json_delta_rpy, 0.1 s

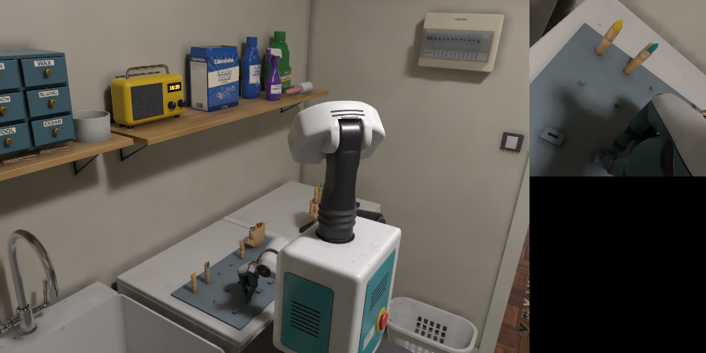R 424 -350 892, 0 0 -100, 99 -10 0, 0, tips 15 40 124, 17 52 126, 6 43 72, -10 40 64, -21 39 58. Base. Camera -276 630 1761, 52 -78 -35, -83 -56 3

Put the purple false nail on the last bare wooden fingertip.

{"arm": {"middle": {"middle_x": 0.0, "middle_y": 0.0, "middle_z": -1.2}, "ring": {"ring_x": 0.0, "ring_y": 0.5, "ring_z": -1.8}}}
